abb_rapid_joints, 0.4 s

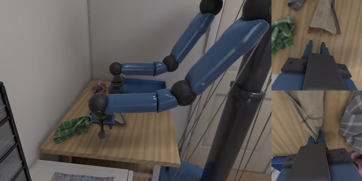R joints -12 23 68 2 -95 -73, 548 -109 25, -7 1 -100, 99 -9 -7, 15. L joints 4 28 59 32 -92 -100, 582 134 48, -5 -54 -84, -100 9 0, 30. Torso joints 780. Base. Camera 480 828 583, -3 -90 -44, -100 0 6
T_ROB_R: MoveAbsJ [-12.0,23.3,68.1,1.6,-95.5,-72.5], vmax, fine, tool0;
T_ROB_R: g_MoveTo 14.5;
T_ROB_L: MoveAbsJ [4.3,27.7,59.0,32.5,-92.4,-99.6], vmax, fine, tool0;
T_ROB_L: g_MoveTo 29.9;
Set_torso [779.9];
Set_base [0.0,0.0,0.0];

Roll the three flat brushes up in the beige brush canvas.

T_ROB_R: MoveAbsJ [-12.7,20.3,71.7,0.1,-91.7,-72.0], vmax, fine, tool0;
T_ROB_R: g_MoveTo 24.5;
T_ROB_L: MoveAbsJ [-1.2,25.4,66.3,20.5,-92.9,-93.1], vmax, fine, tool0;
T_ROB_L: g_MoveTo 29.8;
Set_base [-0.1,0.0,0.0];
